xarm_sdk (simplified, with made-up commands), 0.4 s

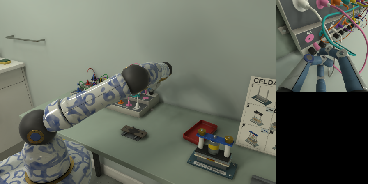R 723 14 126, 41 66 -63, 35 53 77, 7, tips 0 21 119, 7 -3 140, -6 -3 139. Base. Camera -259 -603 626, 75 52 -41, 55 -83 -5
arm.set_servo_cartesian([722.6, 14.3, 125.9, 129.4, -0.7, 147.8])
arm.set_gripper_position(43)
arm.move_thumb(0.0, 21.3, 118.6)
arm.move_index(6.6, -2.8, 139.7)
arm.move_middle(-5.8, -2.6, 139.3)
base.move(0.0, 0.0, 0.0)

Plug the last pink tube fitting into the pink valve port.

arm.set_servo_cartesian([727.1, 20.9, 127.5, 129.3, -0.6, 147.7])
arm.set_gripper_position(68)
arm.move_thumb(0.0, 21.0, 118.4)
arm.move_index(-9.4, -5.1, 129.3)
arm.move_middle(8.8, -3.4, 130.7)
base.move(0.0, 0.2, 0.0)
